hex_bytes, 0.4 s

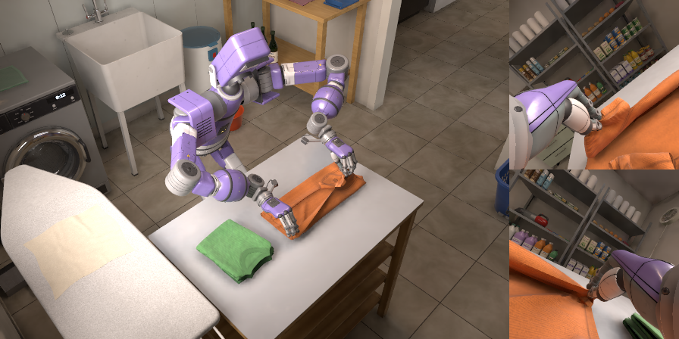R 96 1239 1052, 46 74 -49, 40 -66 -63, 0, tips 14 41 125, 22 52 126, 2 51 125, -12 47 122. L 307 1185 1282, 31 89 -33, -53 45 72, 0, tips 15 -36 125, 22 -49 125, 5 -49 127, -13 -47 122. Base. Camera 2102, -2 67 74, 100 3 0

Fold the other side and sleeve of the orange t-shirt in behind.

7F37AB7F379D80C7FAFFF80080080080080080080080080080080080082797E8489517DC7FEFFF800800800800800800800800800800800800800800800
